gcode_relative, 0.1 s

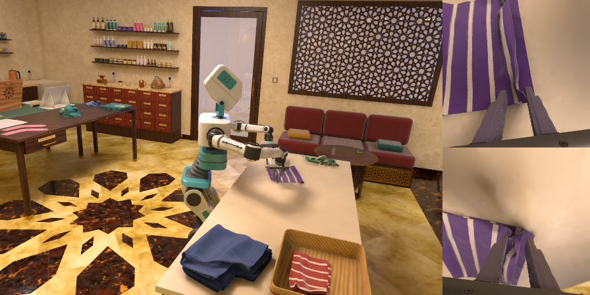R 474 -131 36, 5 53 -85, -100 0 -6, 32. L 474 145 36, 6 -50 -86, -100 0 -7, 32. Base. Camera 32 -2131 857, 3 95 -30, 100 -1 5

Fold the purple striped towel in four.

T1 G91 G1 X-2.4 Y-1.1 Z11.4 A-1.5 B-0.5 C-0.2 S31.9
T2 G91 G1 X-3.3 Y0.1 Z10.9 A1.1 B-0.5 C0.5 S32.3
